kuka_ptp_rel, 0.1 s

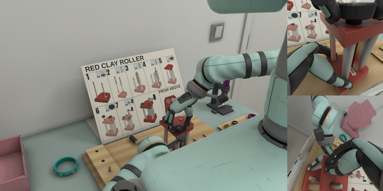R joints 60 76 -63 121 109 -55 -4, 399 -175 158, -1 -1 -100, 32 95 -1, 22, tips 13 21 105, 18 56 105, 3 55 106. L joints 38 3 -56 85 21 -60 107, 435 -175 36, -1 -68 -74, -100 0 2, 76, tips 15 6 104, 20 -81 107, 5 -84 107. Torso joints 323. Base. Camera -91 240 614, 76 -45 -48, -51 -86 0

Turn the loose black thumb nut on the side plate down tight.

R: PTP_REL {A1 0.05, A2 -0.03, A3 -0.52, A4 3.68, A5 -11.64, A6 -3.39, A7 21.35}
R: GRIP(18.3)
R: SET_thumb({thumb_x 0.5, thumb_y 3.8, thumb_z -0.2})
R: SET_middle({middle_x 0.4, middle_y 2.1, middle_z 0.0})
L: PTP_REL {A1 0.04, A2 -0.02, A3 0.00, A4 -0.09, A5 0.02, A6 0.05, A7 -0.02}
L: GRIP(60.7)
